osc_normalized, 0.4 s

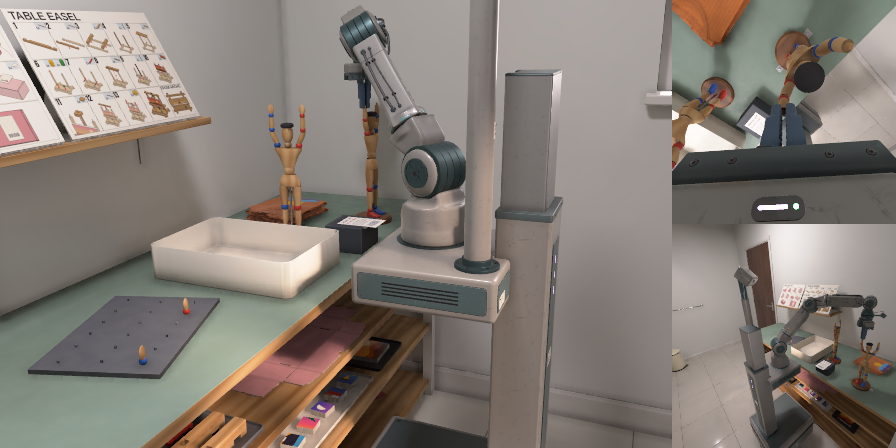R 416 -450 374, 0 0 -100, -71 -71 0, 5. Base. Camera -362 1367 564, 42 -86 -27, -90 -43 -3

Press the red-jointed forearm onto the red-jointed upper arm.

[0.000, 0.000, 0.000, 0.000, 0.000, 0.000, 0.64, 0.000, 0.000, -0.001]
